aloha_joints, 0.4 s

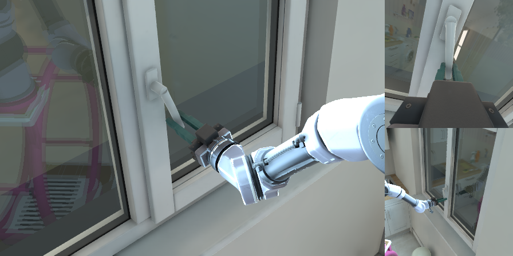R joints 65 15 15 126 12 -59 -2, 645 -609 1330, 68 -74 0, -71 -65 28, 17. Camera 503 312 1999, 9 -80 -60, -100 -8 -5
[1.130, 0.253, 0.254, 2.203, 0.204, -1.026, -0.028, 0.21]

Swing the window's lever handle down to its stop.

[1.116, 0.262, 0.327, 2.200, 0.265, -1.027, 0.191, 0.00]
